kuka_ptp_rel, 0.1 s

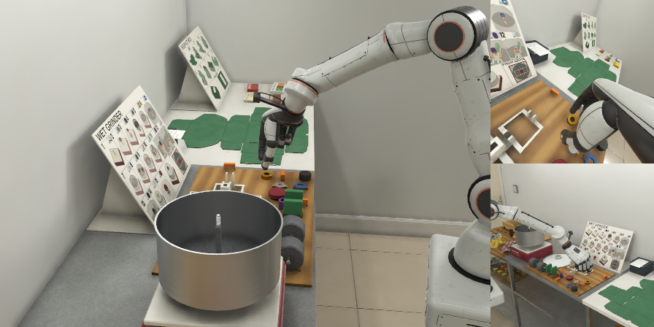R joints 22 19 104 -42 32 65, 666 -271 870, 19 13 -97, 42 -90 -4, 27, tips 21 33 176, 22 100 178, 9 62 106, -14 57 94, -30 56 85. Torso joints 398. Base. Camera 266 1207 1541, 27 -87 -41, -95 -30 1

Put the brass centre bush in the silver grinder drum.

PTP_REL {A1 0.62, A2 1.15, A3 -0.26, A4 -2.51, A5 -0.56, A6 3.01}
